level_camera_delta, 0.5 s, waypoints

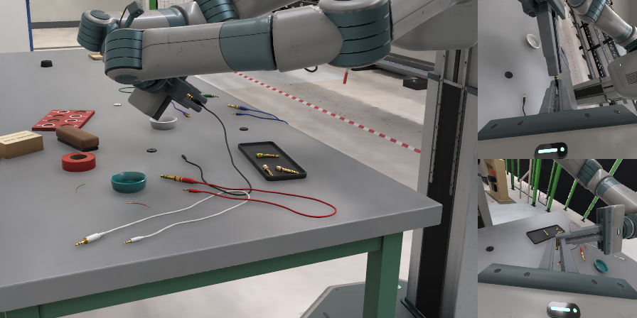R -103 271 1219, 75 38 -55, -52 -18 -83, 14. L -77 283 1191, 34 46 82, 55 -80 22, 7. Base. Camera 387, 0 32 95, 100 -1 0

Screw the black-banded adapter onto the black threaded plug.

R500500501500500500494 L500500500500500500493 B500500500
